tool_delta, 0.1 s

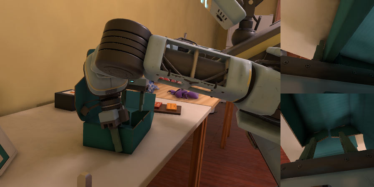R -15 269 995, -1 100 1, -96 -1 29, 61. L -43 336 759, 27 95 -14, 23 8 97, 19. Base. Camera 1135, 1 21 98, 100 -6 0

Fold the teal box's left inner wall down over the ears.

R499500492501500502501 L499500511497492505490 B500500500
